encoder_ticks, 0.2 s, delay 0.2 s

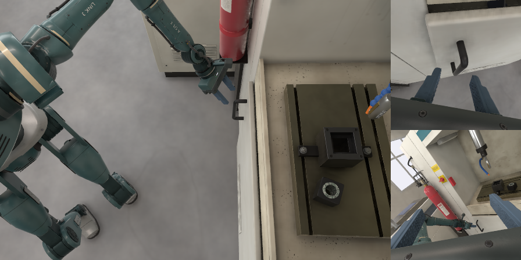R joints 85 17 -33 125 77 -62 -130, 299 73 1317, 18 98 -7, 93 -20 -32, 110. L joints 63 105 -118 91 -3 0 -76, 266 660 727, 55 22 -81, 37 -93 0, 50. Torso joints 340. Camera 623 252 1669, -33 23 -92, 68 73 -7
3016,2241,1676,3470,2928,1338,571,110,2767,3241,704,3084,2013,2043,1179,50,340

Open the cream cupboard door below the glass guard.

3016,2241,1676,3470,2928,1338,571,110,2711,3128,727,3025,2069,1964,1252,50,340
